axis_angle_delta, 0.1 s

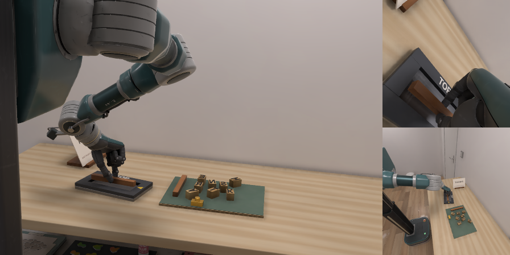R 540 21 889, -7 -34 -94, 98 -20 1, 3, tips 15 35 124, 16 60 125, 7 45 63, -10 42 56, -22 42 51. Base. Camera -622 -398 1363, 95 16 -25, 18 -98 5

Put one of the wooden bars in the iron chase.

position: 0.1 0.2 -0.5; rotation: -0.96 0.05 -0.27 0.8; gripper: 0.0; thumb: 0.1 1.3 -0.4; index: 0.2 -1.1 -0.4; middle: 0.0 -0.1 0.1; ring: 0.0 0.0 0.0; little: 0.1 0.0 0.0
base: 0.0 0.0 0.0
